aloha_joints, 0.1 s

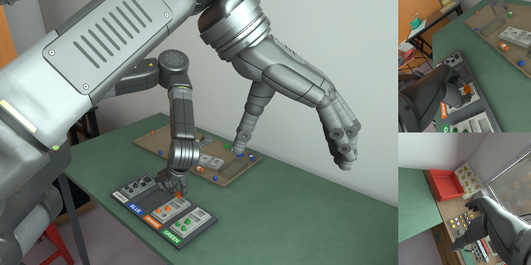R joints 120 32 -79 75 -101 93 -138, 581 -181 472, 0 0 -100, 100 0 0, 96, tips 15 -12 123, 21 106 124, 4 106 125, -13 107 122, -28 104 102. L joints 99 38 -123 114 95 -92 -138, 334 249 58, 16 10 -98, 81 -59 7, 12, tips 15 -29 124, 16 -66 125, 6 -45 63, -10 -43 56, -22 -41 51. Torso joints 254. Base. Camera 529 -522 661, -14 88 -45, 99 14 -3
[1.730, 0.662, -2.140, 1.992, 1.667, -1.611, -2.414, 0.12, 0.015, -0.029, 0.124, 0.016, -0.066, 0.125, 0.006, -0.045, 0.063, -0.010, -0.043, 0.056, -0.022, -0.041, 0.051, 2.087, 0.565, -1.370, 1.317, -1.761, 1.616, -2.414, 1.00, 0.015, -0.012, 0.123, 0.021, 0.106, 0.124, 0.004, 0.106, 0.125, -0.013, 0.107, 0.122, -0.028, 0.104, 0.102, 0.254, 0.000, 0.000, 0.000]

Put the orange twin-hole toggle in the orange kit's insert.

[1.711, 0.656, -2.145, 1.981, 1.649, -1.597, -2.411, 0.00, 0.016, -0.038, 0.122, 0.017, -0.056, 0.123, 0.006, -0.044, 0.063, -0.010, -0.043, 0.056, -0.021, -0.041, 0.051, 2.087, 0.565, -1.370, 1.317, -1.761, 1.616, -2.414, 1.00, 0.015, -0.012, 0.123, 0.021, 0.106, 0.124, 0.004, 0.106, 0.125, -0.013, 0.107, 0.122, -0.028, 0.104, 0.102, 0.254, 0.000, 0.000, 0.000]
